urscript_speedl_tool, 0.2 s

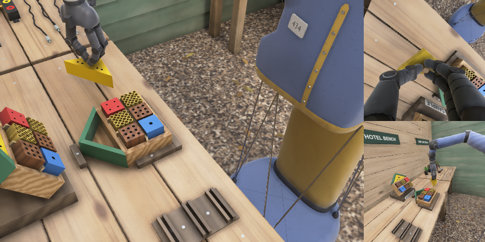R -273 650 895, 5 100 -2, 91 -5 -41, 2, tips 0 -15 176, 15 9 177, -15 11 178. Camera 797, 0 72 69, 100 -1 0

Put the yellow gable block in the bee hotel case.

speedl(in_tool([-0.079, 0.058, -0.044, 0.00, 0.07, -1.25]), a=5)
rq_move(255)
set_thumb([0.000, 0.006, -0.002])
set_index([0.000, 0.000, 0.000])
set_middle([0.000, -0.005, 0.000])
